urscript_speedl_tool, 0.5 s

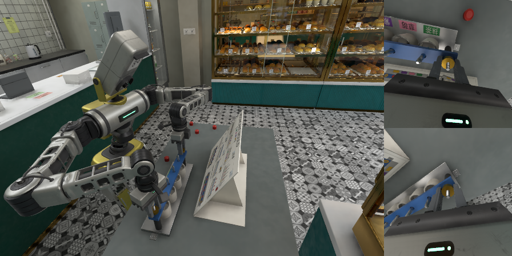R -159 564 409, 0 100 0, -55 0 -83, 27. L -80 565 730, 0 100 0, 29 0 96, 28. Base. Camera 1529, -3 52 85, 100 6 0

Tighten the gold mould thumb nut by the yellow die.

speedl(in_tool([0.000, 0.000, 0.000, 0.00, 0.00, 2.03]), a=5) # right
rq_move(222) # right
speedl(in_tool([0.000, 0.000, 0.000, 0.00, 0.00, 1.99]), a=5) # left
rq_move(221) # left
set_base([0.000, 0.000, 0.000])
